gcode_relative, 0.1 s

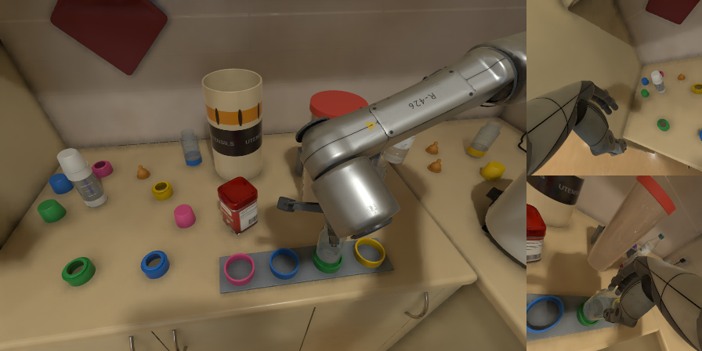R 420 -197 123, -1 -7 -100, 87 -50 3, 35, tips 14 24 134, 26 75 135, 6 74 135, -11 46 60. L 350 364 401, -1 0 -100, -71 -71 1, 59, tips 12 -13 134, 26 -89 135, 6 -89 135, -11 -43 71. Base. Head -8 42. Camera 137 -10 545, 73 -10 -67, -14 -99 0

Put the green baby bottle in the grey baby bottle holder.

T1 G91 G1 X0.0 Y0.0 Z-1.2 A0.0 B0.0 C0.0 S19.7
T2 G91 G1 X0.0 Y0.0 Z0.0 A0.0 B0.0 C0.0 S59.9
